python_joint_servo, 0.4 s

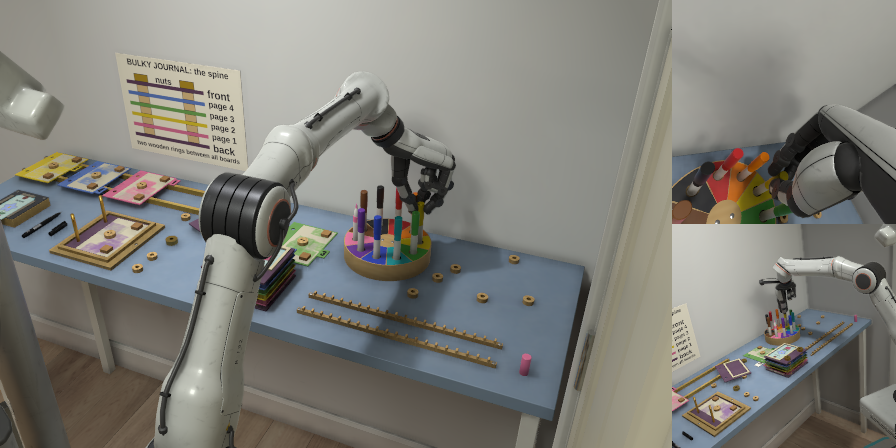R joints -26 27 66 -52 71 34, 752 232 133, 4 -3 -100, 94 -33 5, 3, tips 22 52 176, 34 73 178, 8 79 177, -14 61 80, -31 60 72. Torso joints 287. Base. Camera -168 -559 811, 56 65 -52, 75 -66 0
arm.servo_j([-0.447, 0.472, 1.160, -0.900, 1.245, 0.601])
arm.gripper.move(0.003)
arm.move_thumb(0.022, 0.052, 0.176)
arm.move_index(0.034, 0.073, 0.178)
arm.move_middle(0.008, 0.079, 0.177)
arm.move_ring(-0.014, 0.061, 0.080)
arm.move_little(-0.031, 0.060, 0.072)
torso.move(0.287)
base.move(0.000, 0.000, 0.000)

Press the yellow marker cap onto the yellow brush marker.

arm.servo_j([-0.448, 0.476, 1.176, -0.899, 1.231, 0.616])
arm.gripper.move(0.000)
arm.move_thumb(0.021, 0.065, 0.172)
arm.move_index(0.033, 0.069, 0.176)
arm.move_middle(0.008, 0.070, 0.174)
arm.move_ring(-0.015, 0.061, 0.079)
arm.move_little(-0.031, 0.060, 0.073)
